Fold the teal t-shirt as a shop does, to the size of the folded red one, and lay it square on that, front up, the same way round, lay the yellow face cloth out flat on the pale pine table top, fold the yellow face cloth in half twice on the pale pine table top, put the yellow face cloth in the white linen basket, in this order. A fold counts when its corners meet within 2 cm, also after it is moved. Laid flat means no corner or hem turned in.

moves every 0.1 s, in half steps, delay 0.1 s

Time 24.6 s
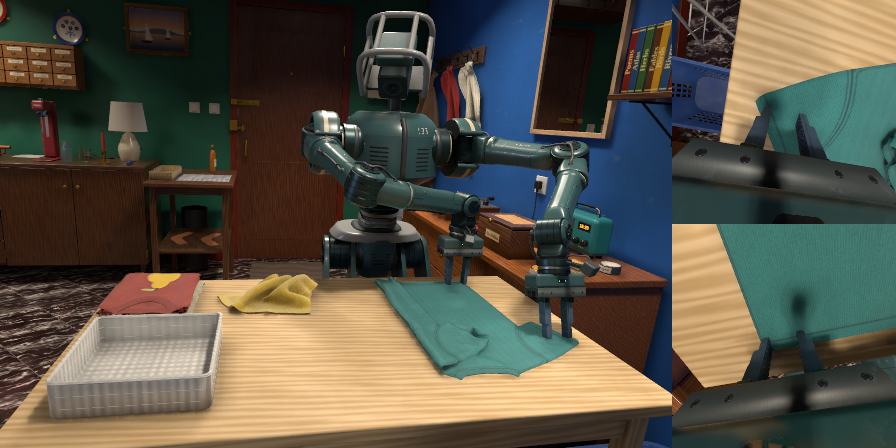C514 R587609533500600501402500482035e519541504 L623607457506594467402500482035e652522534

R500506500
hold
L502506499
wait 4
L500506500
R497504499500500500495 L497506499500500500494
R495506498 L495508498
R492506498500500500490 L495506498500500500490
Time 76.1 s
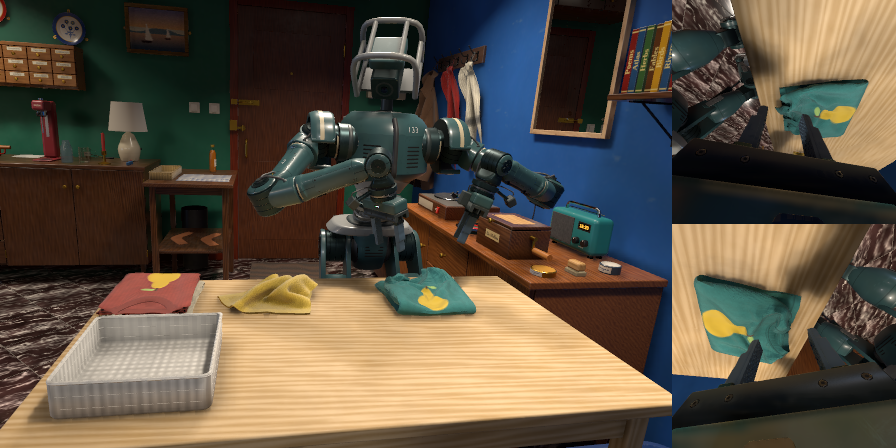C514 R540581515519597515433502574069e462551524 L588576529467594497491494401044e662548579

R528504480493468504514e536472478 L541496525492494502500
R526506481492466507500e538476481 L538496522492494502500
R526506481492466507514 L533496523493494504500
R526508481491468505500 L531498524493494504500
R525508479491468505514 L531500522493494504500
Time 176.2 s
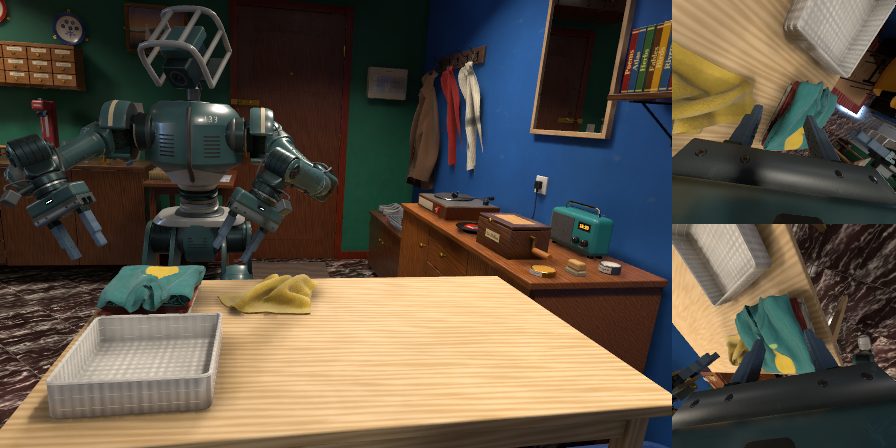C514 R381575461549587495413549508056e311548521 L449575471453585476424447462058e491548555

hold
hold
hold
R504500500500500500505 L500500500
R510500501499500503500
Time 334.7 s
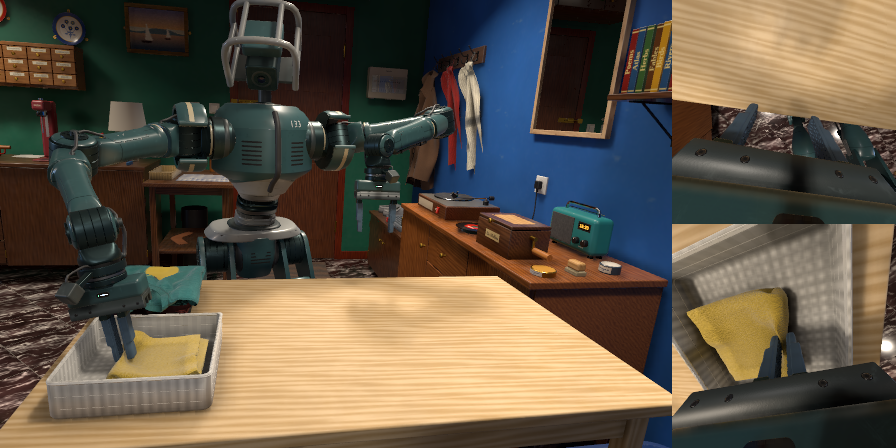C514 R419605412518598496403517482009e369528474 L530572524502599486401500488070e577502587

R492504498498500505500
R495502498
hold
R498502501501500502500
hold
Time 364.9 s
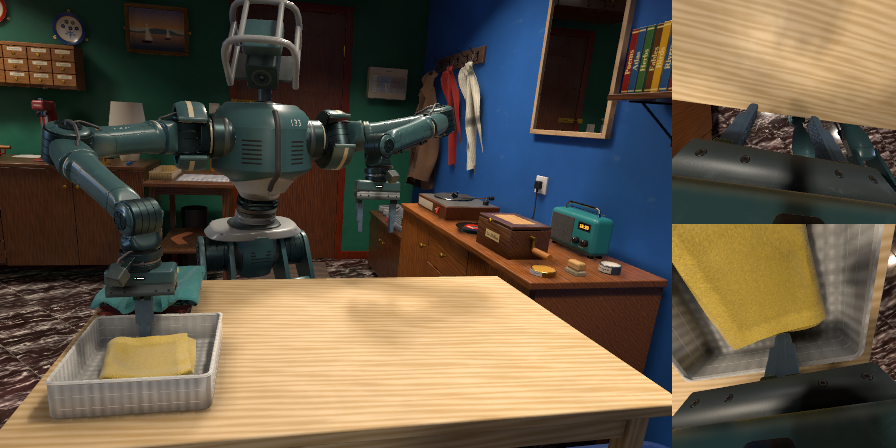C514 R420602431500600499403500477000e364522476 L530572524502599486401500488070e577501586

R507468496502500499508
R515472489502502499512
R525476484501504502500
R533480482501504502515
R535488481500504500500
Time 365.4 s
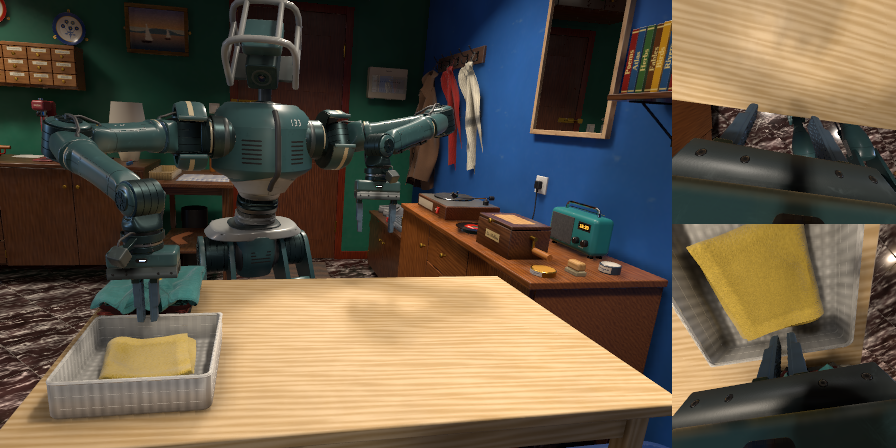C514 R423595429500600500402500479014e366520475 L530572524502599486401500488070e577501586

R532494480498502501508
R533498482
R535498481499502498507
R535498481499502498500
R536500482497502499504
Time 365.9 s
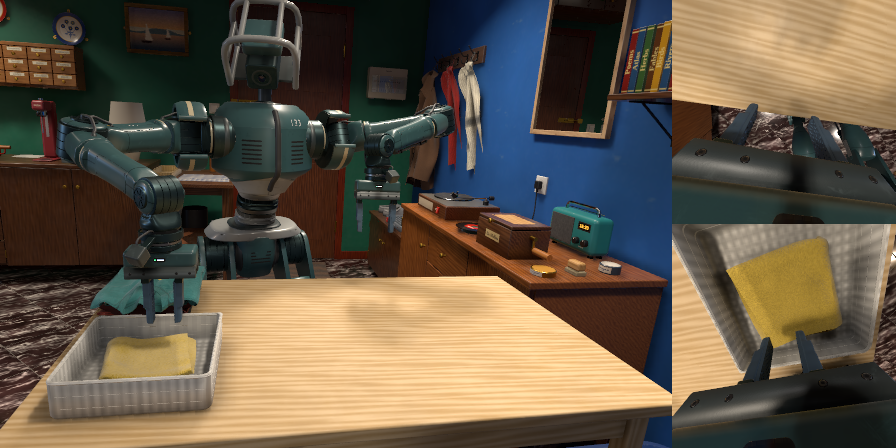C514 R433593423500600500402500481036e378521470 L530572524502599486401500488070e577501586

R531500485
R525500488
R516500491
R509500495
R503500498
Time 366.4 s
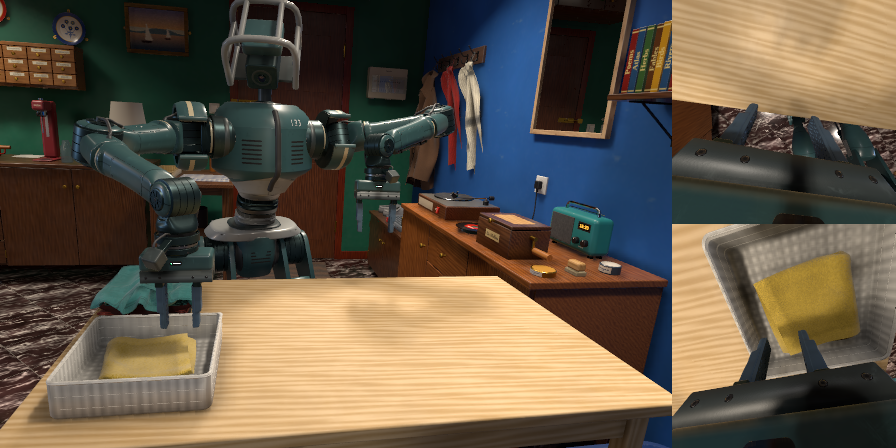C514 R440593419500600499402500482040e384521468 L530572524502599486401500488070e577501586

R502500499500500500503
hold
hold
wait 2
R497498504
R496496509500500500503
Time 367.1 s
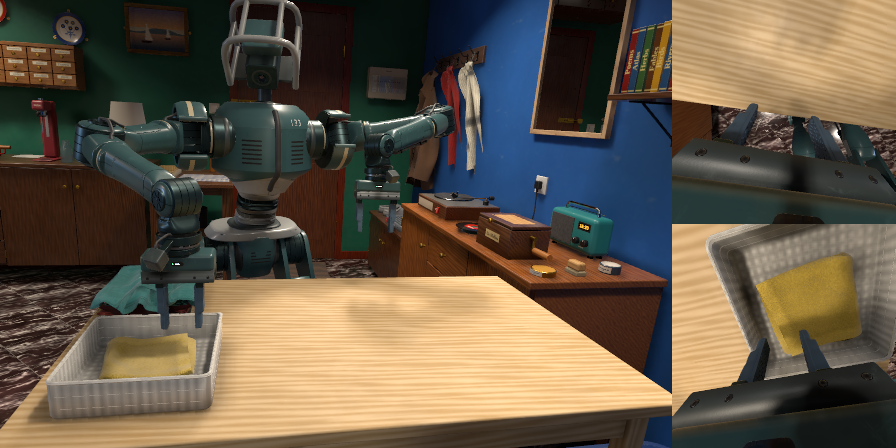C514 R440593419500600499402500482043e385521468 L530572524502599486401500488070e577501586

R494496515
R495494519500500500503
R494492522
R493492524
R492494523503500501500
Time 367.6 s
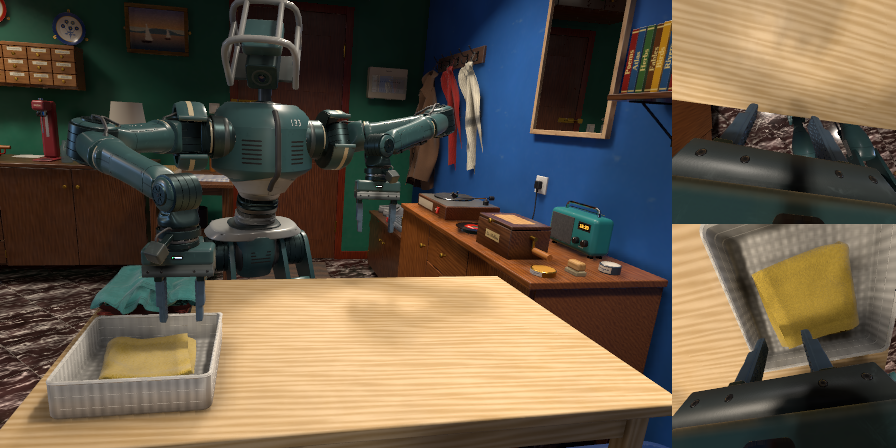C514 R439591424500600499402500482048e379520470 L530572524502599486401500488070e577502586

R493494520503500501503e489490504
R495494516e487486505
R498496513e490494503
hold
hold
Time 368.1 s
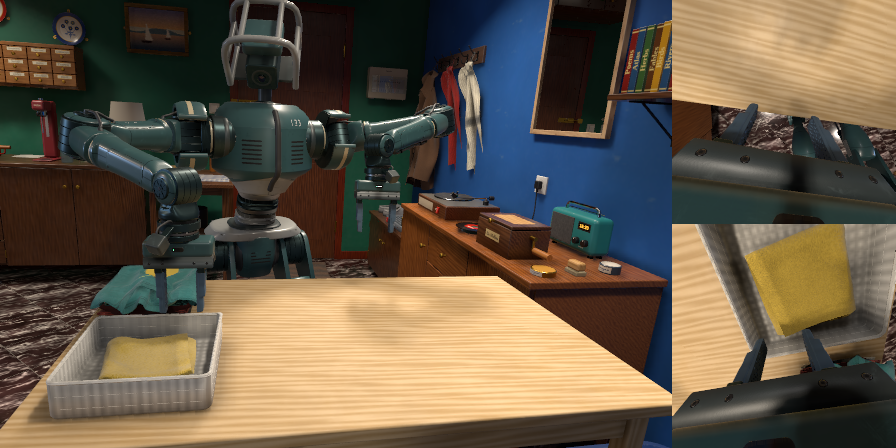C514 R437590429500600500402500482051e377518470 L530572524502599486401500488070e577501586

hold
R500500500
hold
R505496502
R514490501500500500503
R529480502
R540476505500500500504
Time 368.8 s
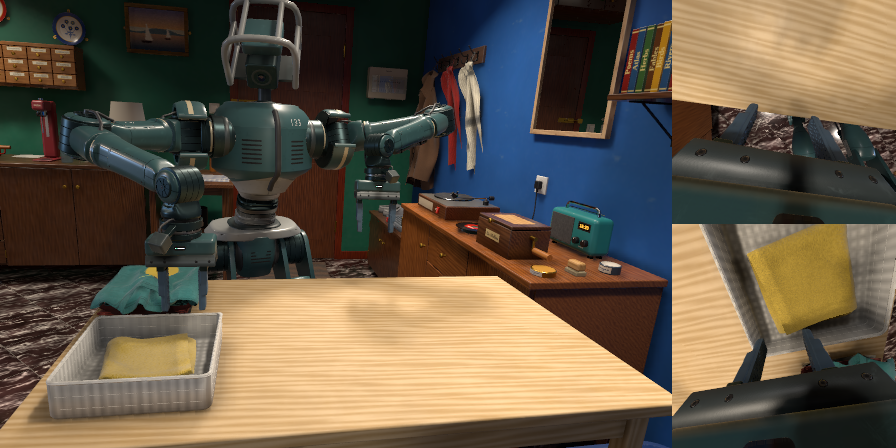C514 R440588429500600500402500482054e379517470 L530572524502599486401500488070e577501586

R547480506
R554486507500500500504
R557488507
R557490507500500500504
R558492506
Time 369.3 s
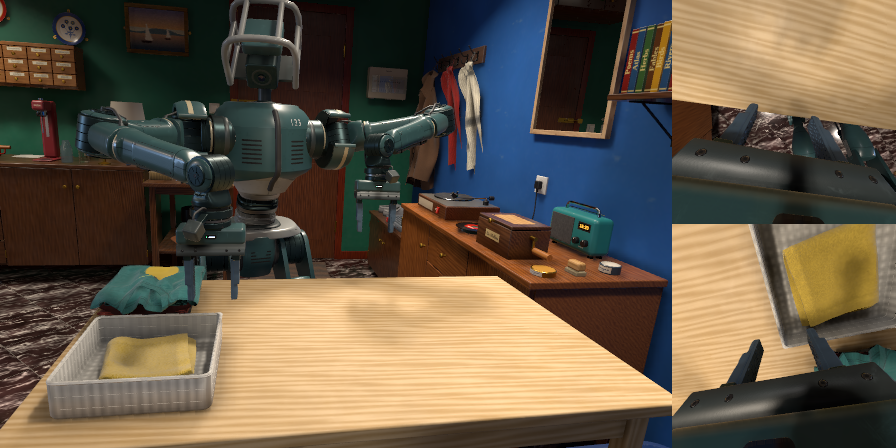C514 R454584431500600500402500482065e390516468 L530572524502599486401500488070e577501586

R561494507502500499503
R556496506
R551498506
R539500504
R524500503
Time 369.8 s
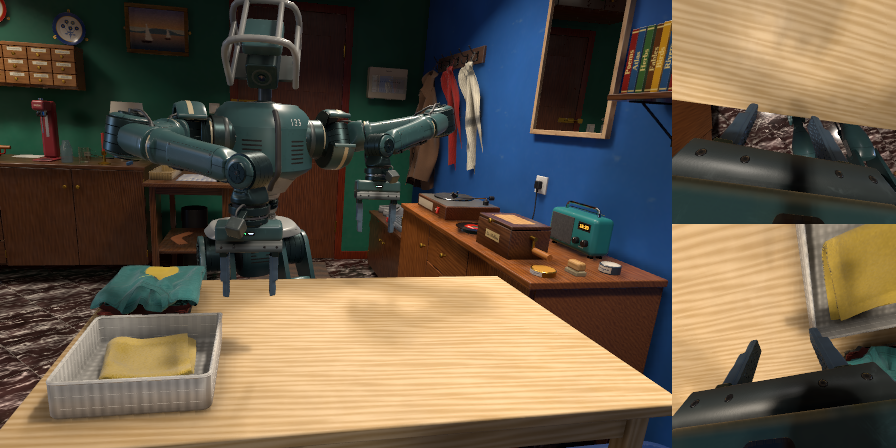C514 R469582433500600501402500482069e403517467 L530572524502599486401500488070e577501586

R509500500
hold
R500500500
hold
hold
R495498498
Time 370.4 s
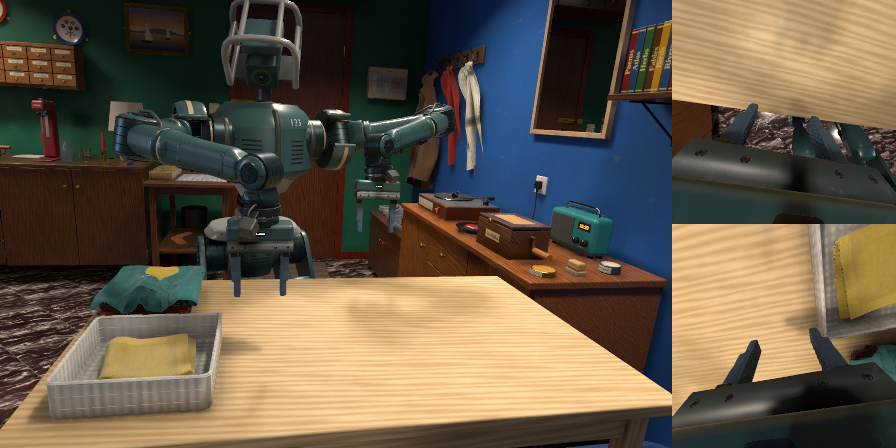C514 R471582433500600500402500482069e405517467 L530572524502599486401500488070e577501586

R489498497
R480500497501498497500
R473502497503496496497
R460502495503494496500
R453502494502494495500
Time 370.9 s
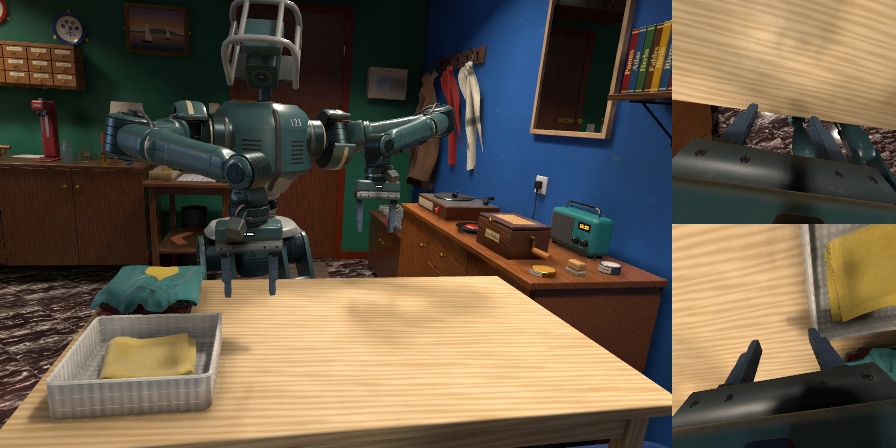C514 R464582432502600502402503479066e398517467 L530572524502599486401500488070e577501586

R448504492503494494500
R446506493503494494500
R446508493503494494500e449500508
R448508492505494493496
R448506492505494493500
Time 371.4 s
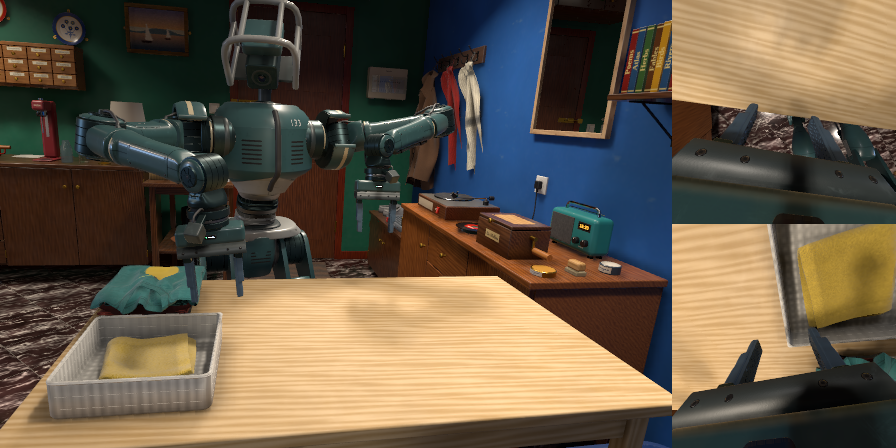C514 R451584430508600504404509475066e386518468 L530572524502599486401500488070e577502586

R446508493503494494494
R443512493503494494500
R441518492505492493500
R442522491505492493500
R450524493502494492500
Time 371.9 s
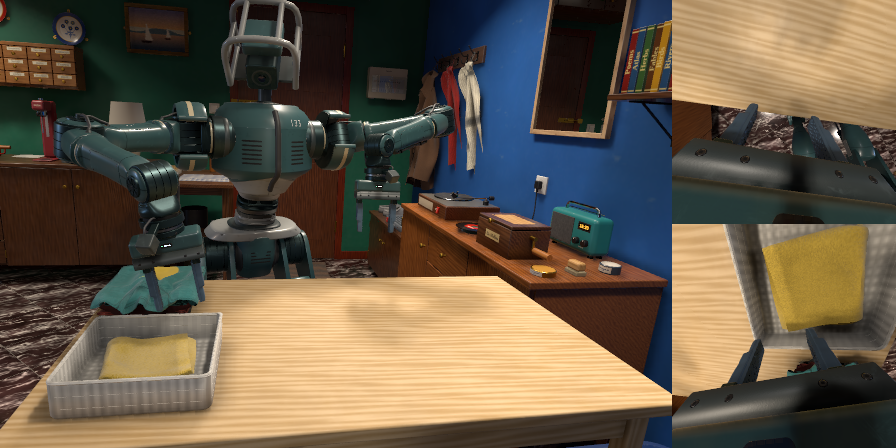C514 R434588427515598510407518468060e371521472 L530572524502599486401500488070e577502587

R465528494503496494500
R477532497503496496497
R489534497
R495532498500500500500
R497524499
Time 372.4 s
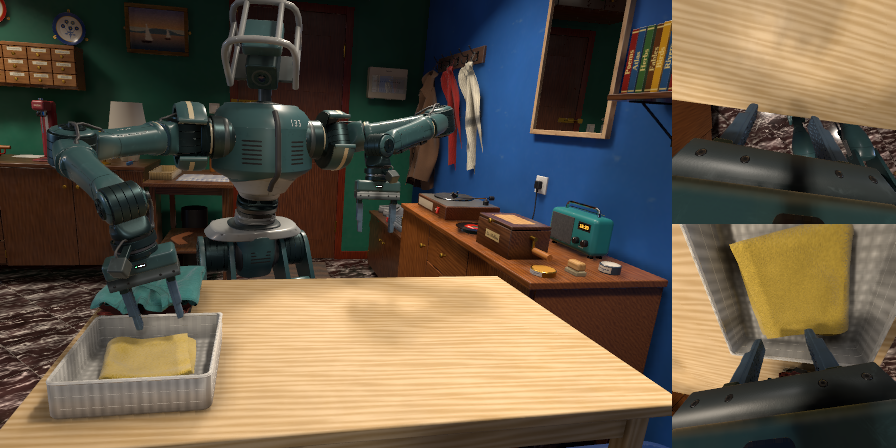C514 R428596427518598512408522466057e368525474 L530572524502599486401500488070e577502587

R498514501
R500506500
R500502500
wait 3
R499502498
R501506497502500499500
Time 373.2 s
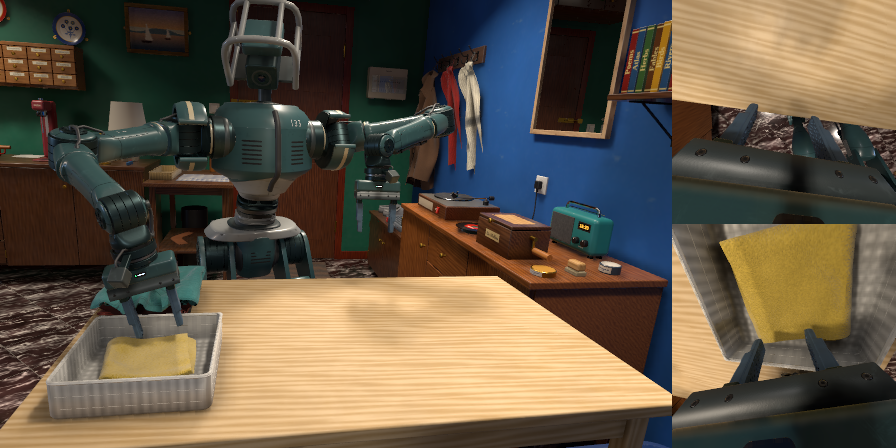C514 R428598427518598512408521466057e368526474 L530572524502599486401500488070e577502586

R501508497
R500508500
R500506500
R500506500
R500508500
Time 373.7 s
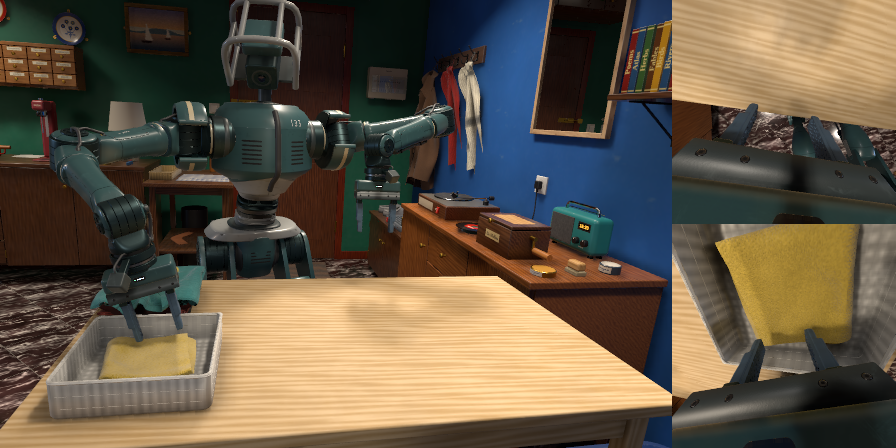C514 R428600426519597513408522466057e369527473 L530572524502599486401500488070e577502586

R500508500
R500506500
R500506500
R500506500
R500506500
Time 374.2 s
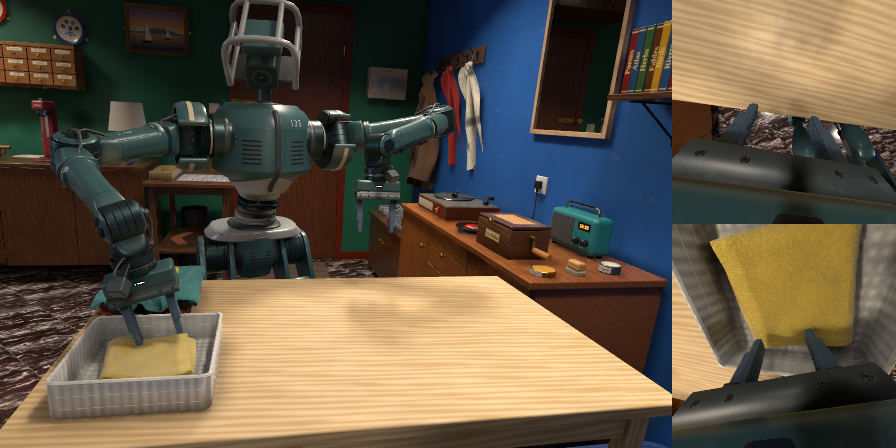C514 R428602426519597513408522466057e369528473 L530572524502599486401500488070e577502586

R500508500
R500508500
R501506502
R501506502
R500506500
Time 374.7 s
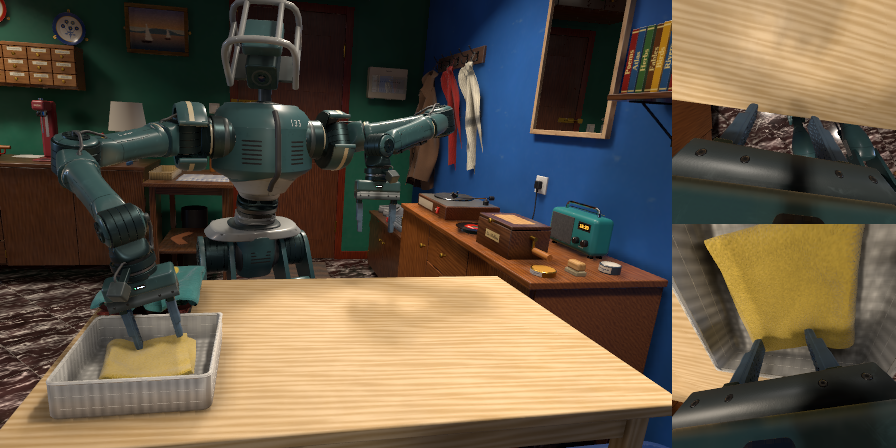C514 R428604426519597513408522466057e370528473 L530572524502599486401500488070e577502586

hold
R500500500
hold
hold
hold
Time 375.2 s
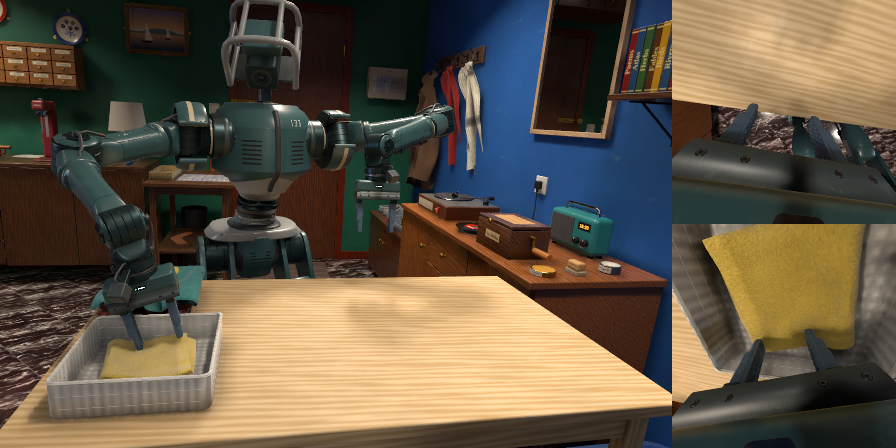C514 R428604426519597513408522466057e370528473 L530572524502599486401500488070e577502586

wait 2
R503502501
R503502501500502500500
R507502501500504500500
R509500500500504500500
R510500501500504500500
R509502500500506500500
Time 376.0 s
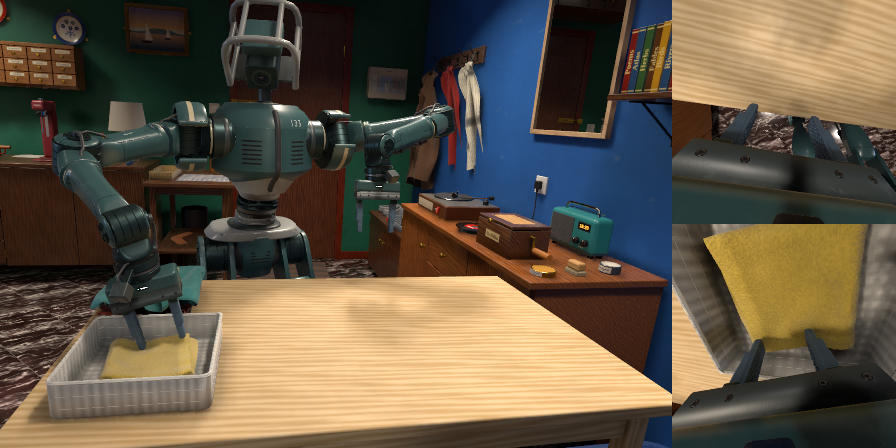C514 R429604426518598512408521469057e370528473 L530572524502599486401500488070e577502586

R509502500500506500500
R507502501499506498500
R507500501499504498500
hold
hold
